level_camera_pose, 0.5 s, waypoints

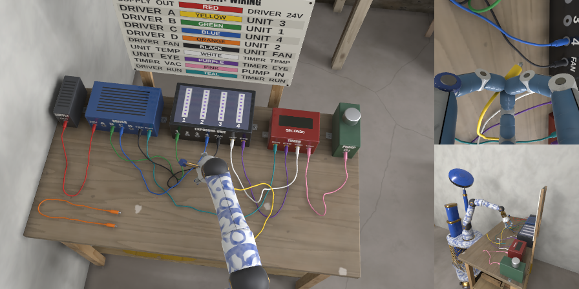R -26 1374 535, -11 92 37, 70 -20 69, 1, tips 0 -10 133, 5 3 130, -8 6 133. Base. Camera 1478, 0 91 42, 100 0 0
R494843384489592537570480569001t500500500i500500500m500500500 B500500500

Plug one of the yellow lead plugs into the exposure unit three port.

R482855404510573568591466523000t500508494i493496495m510492491
